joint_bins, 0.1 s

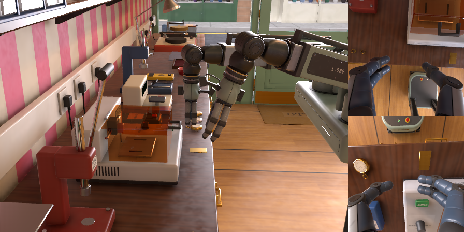R joints -20 94 145 0 -94 -71, 581 20 83, 0 0 -100, -2 100 0, 47, tips 0 -34 133, 12 30 130, -12 30 130. L joints 22 106 10 8 -86 69, 523 330 186, 37 1 -93, 1 -100 -1, 68, tips 0 44 146, 12 -42 147, -12 -42 147. Torso joints 682. Camera 559 1302 582, 6 -94 -35, -100 -6 0

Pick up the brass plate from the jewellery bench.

125 126 127 128 130 131 68 128 128 128 128 129 128 128 129 128 121 127 128 127 133 135 152 128 128 128 128 128 128 128 128 128 128
